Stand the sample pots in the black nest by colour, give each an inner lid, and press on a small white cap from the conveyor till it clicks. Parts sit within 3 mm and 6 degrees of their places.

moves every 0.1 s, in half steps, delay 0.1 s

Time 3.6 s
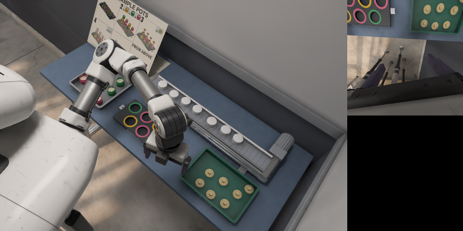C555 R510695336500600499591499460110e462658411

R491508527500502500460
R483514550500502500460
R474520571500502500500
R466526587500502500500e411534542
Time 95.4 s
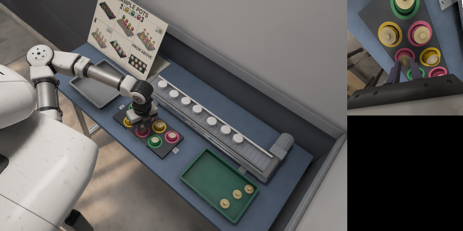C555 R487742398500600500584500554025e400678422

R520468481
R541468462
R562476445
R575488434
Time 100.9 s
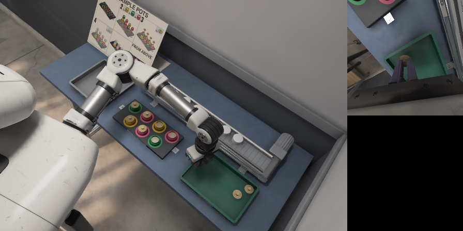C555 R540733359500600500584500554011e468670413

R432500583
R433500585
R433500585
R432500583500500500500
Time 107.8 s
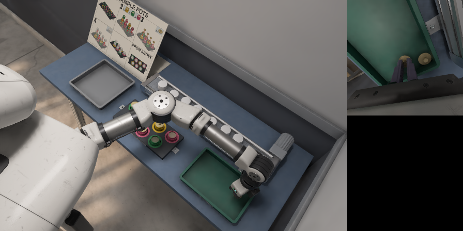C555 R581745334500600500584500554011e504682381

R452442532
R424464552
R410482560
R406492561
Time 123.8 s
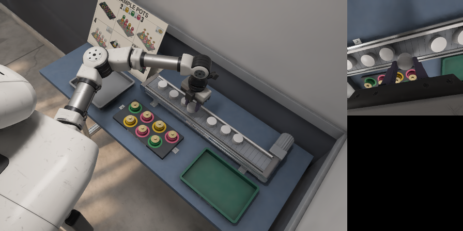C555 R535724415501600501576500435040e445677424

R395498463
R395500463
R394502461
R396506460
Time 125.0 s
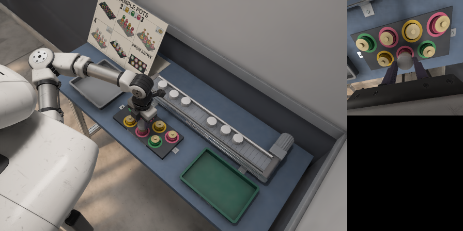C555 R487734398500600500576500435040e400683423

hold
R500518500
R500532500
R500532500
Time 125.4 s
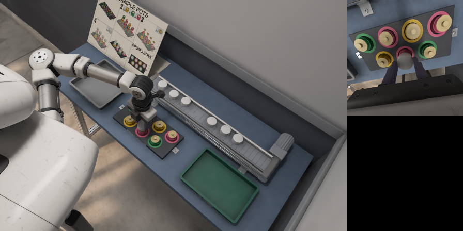C555 R487735398500600500576500435040e400683423

R500522500
R500516500
R500514500
R500516500
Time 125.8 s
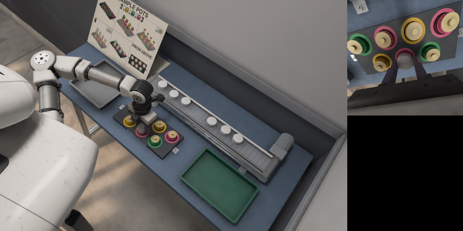C555 R487741398500600500576500435040e400686423

R500520500
R500520500
hold
R500508500
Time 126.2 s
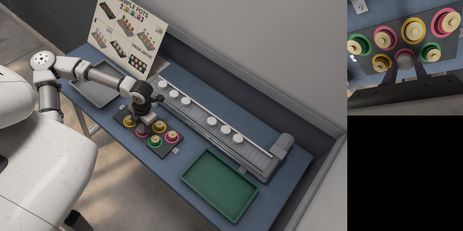C555 R487742398500600501576500435040e400686423

R500502500
R500494500
R500486500
R500486500
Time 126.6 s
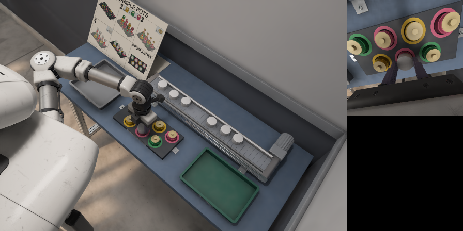C555 R487741398500600500576500435040e400686423

hold
hold
hold
R500508500
R500514500499500498512
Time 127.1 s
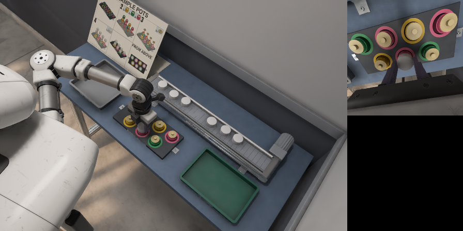C555 R487740398500600500576500435040e400685423

hold
R500504500
hold
hold
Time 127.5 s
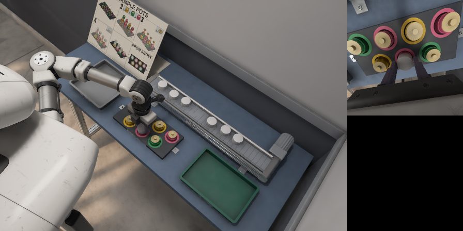C555 R487742398500600500576499435042e400687423

hold
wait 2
R500488500
R501472502
R506446510
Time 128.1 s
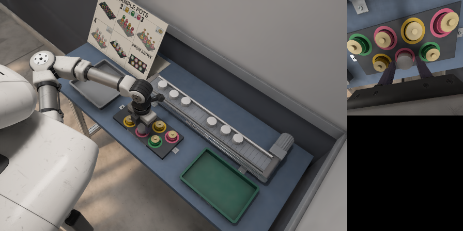C555 R487741398500600500576499435052e400686423

R514430520501500502500
R537432543
R555448566
R567472581
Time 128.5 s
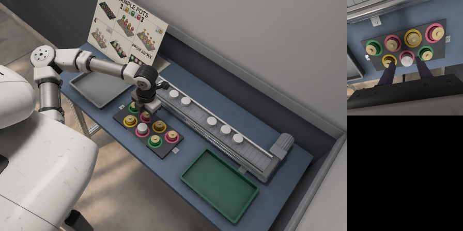C555 R493726404500600500576500435052e403680423

R572492588
R572500589
R572502589
R568504583
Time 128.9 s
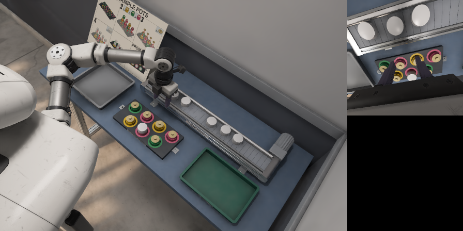C555 R505724420500600500576500435052e416679425

R559506571
R542508550
R523510530
R510508513
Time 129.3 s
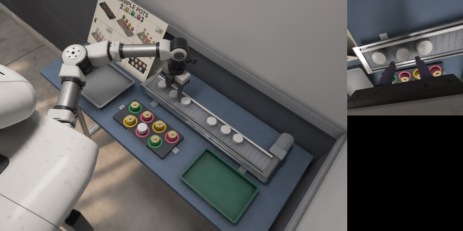C555 R518725435500600500576500435052e428679426

hold
R500502500500500500500
R500500500
hold
R500502500
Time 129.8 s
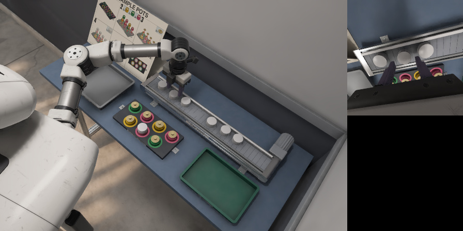C555 R519726437500600500576500435052e429680426

R501508502
R499516503
R499522503
R499526503
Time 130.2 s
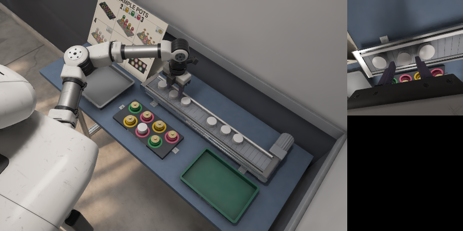C555 R519728437500600500576500435052e429681426

R501522502
R500516500
R500508500
hold
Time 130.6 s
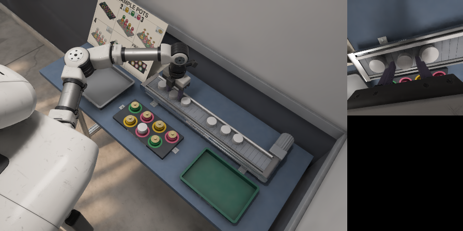C555 R519732437500600500576500435052e429683426

R500500500
R500500500500500500460
R500500500500500500460
R500500500500500500460
R500500500500500500460
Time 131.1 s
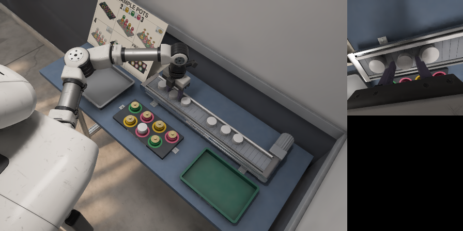C555 R519732437500600500576500435051e429683426

R500500500500500500490
R500500500500500500490
R500500500500500500490
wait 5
R500490500
R497478499
R486466491
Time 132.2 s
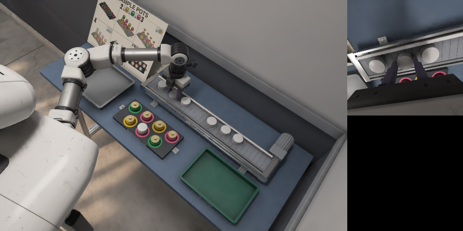C555 R518732437500600500576500435040e429683426

R468462480
R442472467
R421486454
R412494447
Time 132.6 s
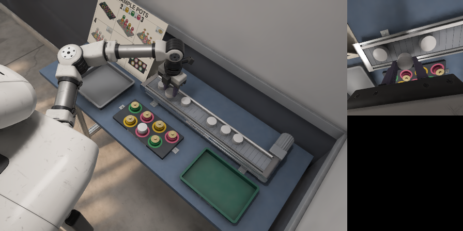C555 R512725433500600501576500435040e422679426

R411498445
R411500445
R411502445
R411508445
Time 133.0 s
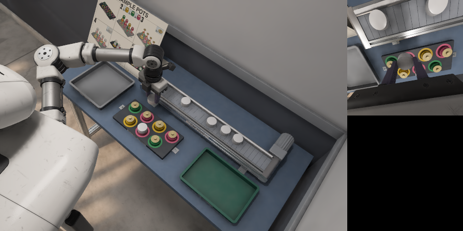C555 R493724422500600501576500435040e404679423

R417518449
R434532458
R454544471
R476542484
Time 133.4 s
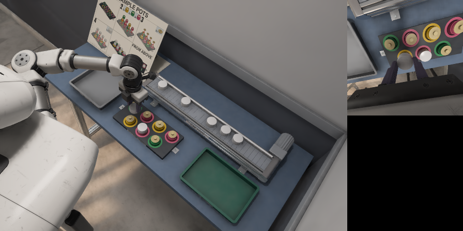C555 R478727413500600500576500435040e387682417

R491530495
R499514498
hold
hold
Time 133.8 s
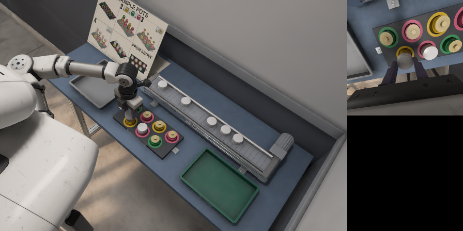C555 R473734410499600500576500435040e384686416

hold
R500516500
R499530498501500497500e496526500
R499530498
R498522501
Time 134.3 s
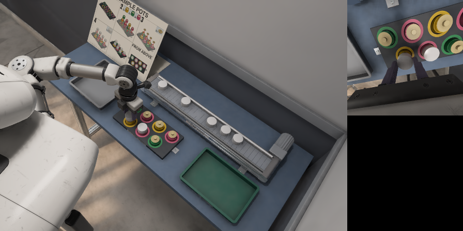C555 R473738409500600500576500435040e383688416

R500516500
R500514500
R500514500
R500520500
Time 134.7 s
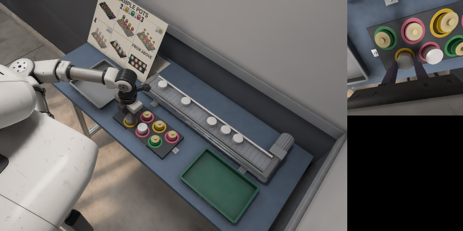C555 R473741409501600501576500435040e383690416

hold
hold
R500508500
R500502500
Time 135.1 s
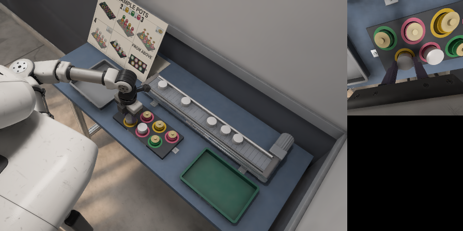C555 R473742409501600501576500435040e383691416

R500494500
R500486500
R500486500
hold
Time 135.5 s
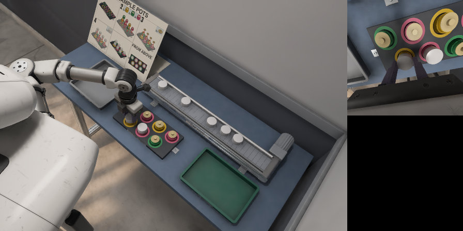C555 R473740409501600500576500435040e383690416

hold
hold
R500508500
R500514500500500500512
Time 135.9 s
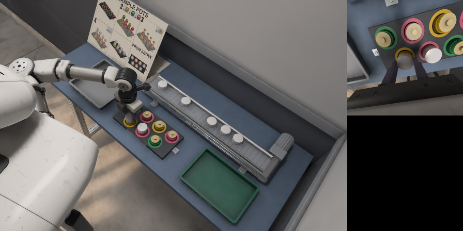C555 R473740409501600500576500435040e383690416

hold
R500504500
hold
hold
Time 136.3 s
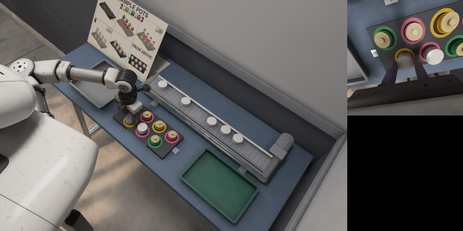C555 R473742409501600500576500435048e383690416

hold
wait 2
R500486500
R501470502
R506446510
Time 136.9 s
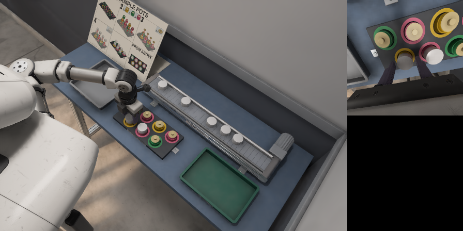C555 R473741409501600500576500435052e383690416

R518430523
R538434547
R556452570
R568474585
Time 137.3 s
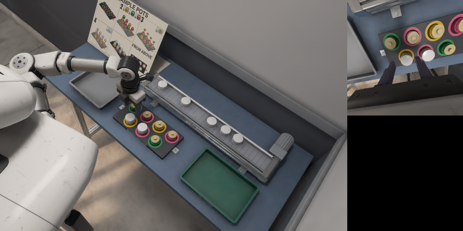C555 R477728415501600500576500435052e387683417

R572490589
R573500591501500502500
R573504591
R569504587500500500500
